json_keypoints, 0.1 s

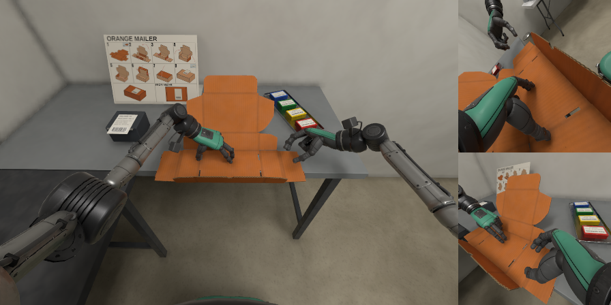R 533 -190 938, -19 68 -71, 96 28 1, 42, tips 15 18 124, 23 75 125, 6 75 125, -10 41 66, -22 39 60. L 564 69 865, 9 -3 -100, 3 100 -3, 96, tips 15 12 122, 23 -106 124, 6 -106 125, -9 -40 66, -21 -39 59. Base. Head 2 46. Camera 90 2 1415, 68 2 -74, 3 -100 0
{"right": {"points": [556.4, -271.6, 1023.4, 503.6, -199.0, 937.9, 563.1, -181.7, 938.4], "thumb": [15.1, 18.2, 124.4], "index": [23.5, 75.3, 125.1], "middle": [6.3, 75.3, 125.2], "ring": [-9.6, 40.5, 66.1], "little": [-21.6, 39.0, 59.8]}, "left": {"points": [553.2, 72.3, 984.3, 565.8, 126.7, 863.3, 562.3, 10.8, 866.4], "thumb": [15.2, 12.3, 122.2], "index": [23.3, -105.9, 124.2], "middle": [6.2, -105.9, 125.4], "ring": [-9.5, -40.2, 65.8], "little": [-21.3, -38.8, 59.3]}, "base": [0.0, 0.0, 0.000], "head": [0.029, 0.799]}

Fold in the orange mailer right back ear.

{"right": {"points": [590.2, -281.9, 999.1, 543.1, -205.4, 913.6, 604.0, -192.7, 914.1], "thumb": [15.2, 18.1, 124.4], "index": [23.4, 74.8, 125.1], "middle": [6.3, 74.7, 125.1], "ring": [-9.7, 40.8, 66.2], "little": [-21.4, 39.0, 59.8]}, "left": {"points": [552.7, 73.7, 967.5, 563.1, 129.0, 848.4, 559.7, 20.3, 847.3], "thumb": [13.8, 7.4, 123.2], "index": [23.5, -106.6, 123.6], "middle": [8.2, -90.9, 128.4], "ring": [-9.5, -40.4, 65.8], "little": [-21.0, -38.7, 58.6]}, "base": [-0.1, 0.0, 0.000], "head": [0.030, 0.800]}
